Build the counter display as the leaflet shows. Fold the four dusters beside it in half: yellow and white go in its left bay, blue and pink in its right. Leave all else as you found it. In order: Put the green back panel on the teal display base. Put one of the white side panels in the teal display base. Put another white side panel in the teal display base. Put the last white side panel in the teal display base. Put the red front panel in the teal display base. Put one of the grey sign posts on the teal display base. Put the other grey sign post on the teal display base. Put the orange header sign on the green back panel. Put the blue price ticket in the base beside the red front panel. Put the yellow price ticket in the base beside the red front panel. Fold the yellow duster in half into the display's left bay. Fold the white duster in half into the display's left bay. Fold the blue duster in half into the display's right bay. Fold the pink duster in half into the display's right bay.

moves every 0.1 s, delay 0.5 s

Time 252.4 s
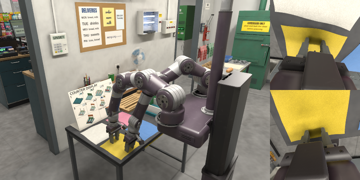C522 R487708505482597516566500575040e533593503 L462710528499600501566500575040e486591503

R501501500 L501501500
R502501500500500500490 L501501500500500500490
hold
R502501501500500500497 L502501500500500501497
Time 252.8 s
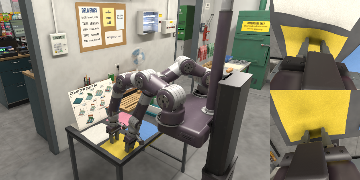C522 R487708505482597516566500575040e533593503 L462710528499600501566500575040e486592503

hold
R502501501500500500493 L501501500500500500494
L501501499
L501501499
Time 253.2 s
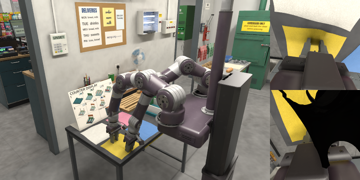C522 R487708505482597516566500575029e533593503 L462710528499600501565500576029e486592503

hold
R502501500500500500494 L501501499500500500493
hold
hold
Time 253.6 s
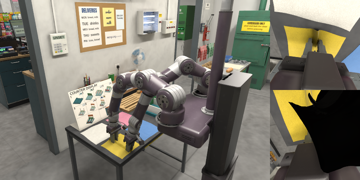C522 R487708505482597516566500575020e533593503 L462710528499600501565500576021e486592503

hold
R502501500500500499495 L501501500500500500495
hold
R502501501
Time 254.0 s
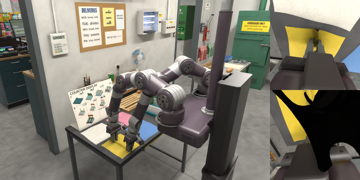C522 R487708505481597516566500575015e533593503 L462710528499600501565500576015e486592503

hold
R502501501500500500497 L502501500500500501497
L502501500500500501497
L501501499500500500500
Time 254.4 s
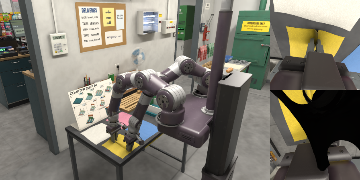C522 R487708505482597515566500575010e533593503 L462710528499600501565500576010e486592503

hold
hold
hold
hold
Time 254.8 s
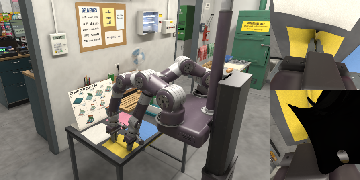C522 R487708505482597515566500575005e532593503 L462710528499600501565500576009e486592503

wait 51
R502500501 L502500500
R502498501 L502498499
R501495500 L501495499
R501491500500500500495 L501491500
R501488500 L502488500
R502487500 L503487499
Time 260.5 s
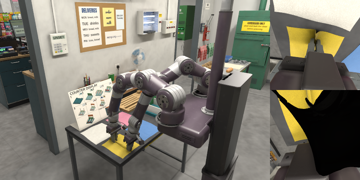C522 R487708505482597515566500575005e532593503 L462710528499600501565500576009e486592503

R502486500 L502485499
R501485500 L501484499
R501483500 L501482500
R500480500 L501480500
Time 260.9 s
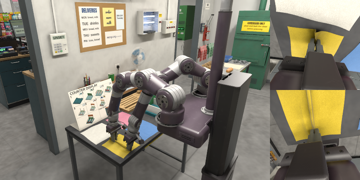C522 R487706505482597515566500575002e533591503 L462708528499600501565500576009e486590503

R501479501 L501478500
R501478501 L501478499
R501478500 L501478499
R501478500 L501478500
